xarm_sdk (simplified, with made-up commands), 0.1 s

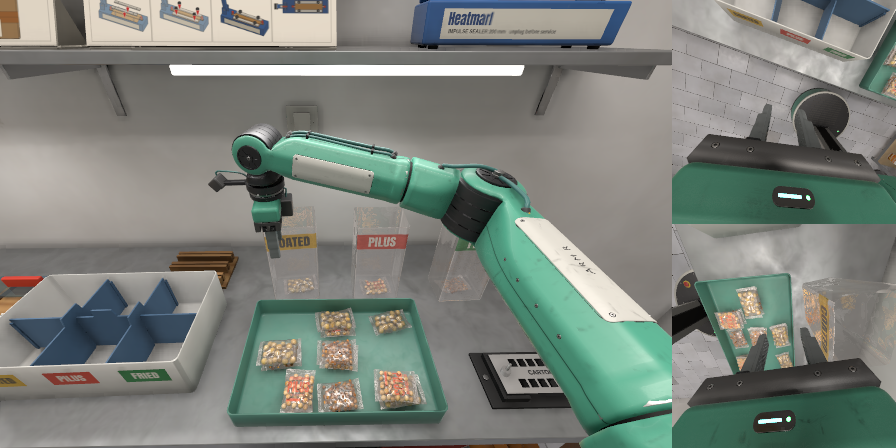R 612 48 1073, 1 -1 -100, 100 -4 1, 48. L 329 471 1125, 15 0 -99, 2 -100 0, 36. Base. Head -9 34. Camera 141 -11 1438, 81 -12 -57, -15 -99 0
right.set_servo_cartesian([611.6, 47.7, 1072.5, 179.3, 0.6, 87.8])
right.set_gripper_position(371)
left.set_servo_cartesian([328.5, 471.4, 1125.4, 179.8, -8.4, 1.0])
left.set_gripper_position(275)
base.move(0.0, 0.0, 0.0)
head.move(-8.6, 34.4)

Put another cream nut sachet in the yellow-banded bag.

right.set_servo_cartesian([576.9, 52.2, 1028.6, 179.8, 0.4, 88.2])
left.set_servo_cartesian([328.8, 471.2, 1125.2, 179.9, -8.4, 1.0])
base.move(0.1, 0.0, 0.0)
